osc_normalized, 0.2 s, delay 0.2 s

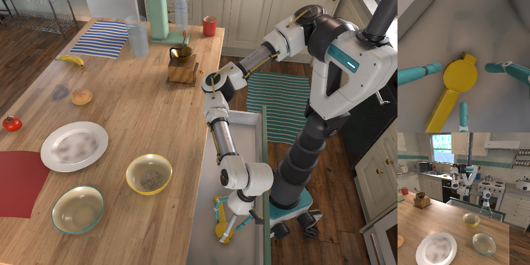R 491 184 54, 26 5 -96, 93 -28 24, 81, tips 0 -47 200, 40 23 200, -40 23 199. Base. Camera 719 463 971, -25 -60 -76, -93 37 1

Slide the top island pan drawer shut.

[-0.049, -0.011, 0.206, 0.000, 0.000, 0.000, 0.08, 0.000, 0.000, 0.000, 0.000, 0.000, 0.000, 0.000, 0.000, 0.000, 0.000, 0.000, 0.000]
